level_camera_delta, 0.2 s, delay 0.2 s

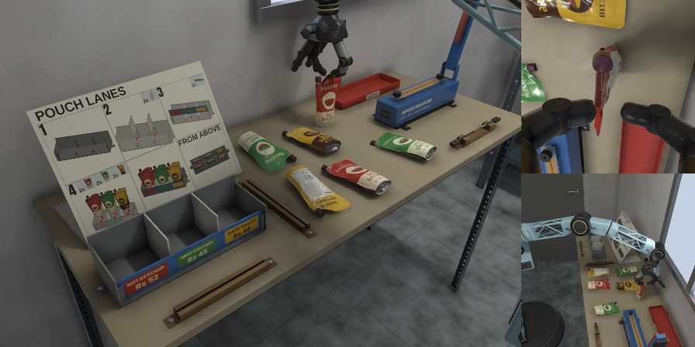R 204 488 1242, 8 99 -11, -59 14 80, 24, tips 0 -24 158, 30 122 159, 0 23 160, -30 124 158. Base. Camera 642, 0 56 83, 100 0 0

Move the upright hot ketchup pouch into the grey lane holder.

R500487500500500500503t500497500i500503498m500502500r500501499 B500500500
